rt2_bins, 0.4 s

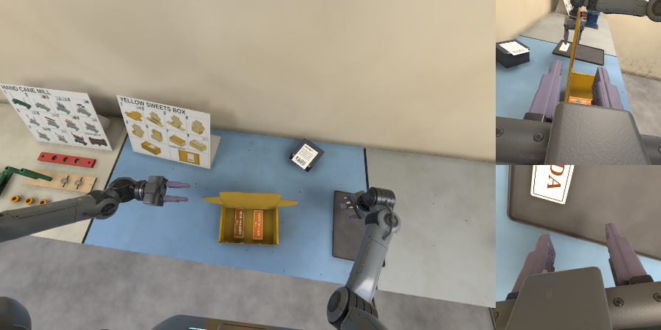R 393 -415 82, -1 1 -100, -91 -41 0, 58. L 348 234 289, 6 -100 0, -100 -6 0, 36. Base. Camera 216 6 944, 36 4 -93, 10 -99 0

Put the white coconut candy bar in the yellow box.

0 157 73 117 128 128 43 97 128 128 128 128 128 128 158 128 128 128
